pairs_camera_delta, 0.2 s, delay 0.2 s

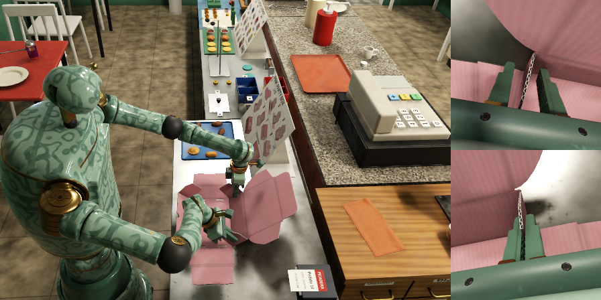R 28 309 1432, 61 58 54, 4 65 -75, 2. L 37 162 1613, -10 76 64, 5 65 -76, 30. Base. Camera 2045, 3 -75 -66

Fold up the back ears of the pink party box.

R: position x=+0 y=+3 z=+2 rotation rx=-0.1 ry=+0.0 rz=+0.0 grip=-2 | L: position x=-6 y=+1 z=+0 rotation rx=-0.2 ry=-0.7 rz=+0.0 grip=-30 | base forward=+0 left=+0 turn_left=+0.0
